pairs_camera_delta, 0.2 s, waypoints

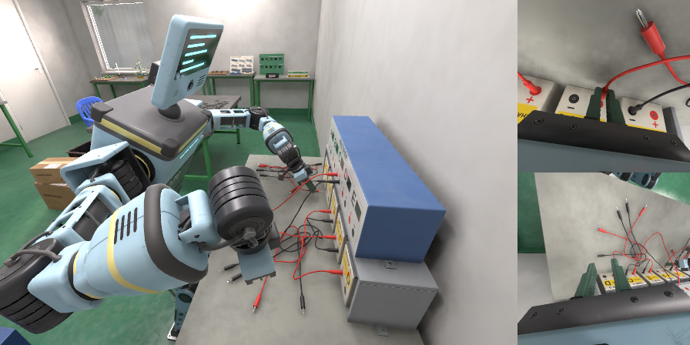R -2 172 454, 10 64 76, -26 -72 64, 28. L 240 73 1053, 59 74 33, 14 -49 86, 11. Base. Camera 1444, -3 -86 -51

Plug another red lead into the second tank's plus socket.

R: position x=+0 y=+0 z=+0 | L: position x=+14 y=+0 z=-4 rotation rx=-0.1 ry=-0.1 rz=-0.8 grip=-11 | base forward=+0 left=+0 turn_left=+0.0
